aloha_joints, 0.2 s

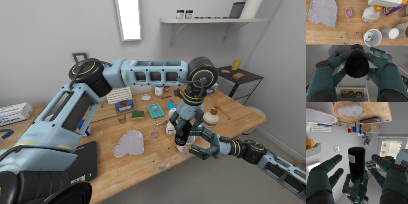R joints 58 54 -81 99 -12 55 -17, 416 -31 217, -17 99 0, -99 -17 0, 66, tips 19 -41 131, 19 41 131, -19 41 131, -19 -42 131. L joints 108 22 -89 100 -72 95 35, 408 18 291, 1 0 -100, 71 -70 1, 32, tips 19 24 130, 19 -24 131, -19 -25 130, -19 25 130. Torso joints 657. Base. Head 23 39. Camera 133 33 618, 71 30 -63, 39 -92 0
[1.885, 0.378, -1.545, 1.750, -1.265, 1.653, 0.608, 0.28, 0.019, 0.024, 0.130, 0.019, -0.024, 0.131, -0.019, -0.025, 0.130, -0.019, 0.025, 0.130, 1.010, 0.938, -1.410, 1.722, -0.204, 0.960, -0.292, 0.59, 0.019, -0.041, 0.131, 0.019, 0.041, 0.131, -0.019, 0.041, 0.131, -0.019, -0.042, 0.131, 0.657, 0.000, 0.000, 0.000, 0.400, 0.681]

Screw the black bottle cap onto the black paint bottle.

[1.879, 0.403, -1.564, 1.785, -1.273, 1.631, 0.716, 0.15, 0.018, 0.001, 0.122, 0.023, 0.010, 0.114, -0.015, 0.010, 0.113, -0.019, -0.010, 0.114, 1.003, 0.986, -1.393, 1.681, -0.194, 1.053, -0.300, 0.59, 0.019, -0.042, 0.131, 0.019, 0.041, 0.131, -0.019, 0.041, 0.131, -0.019, -0.041, 0.131, 0.657, 0.000, 0.000, 0.000, 0.399, 0.681]
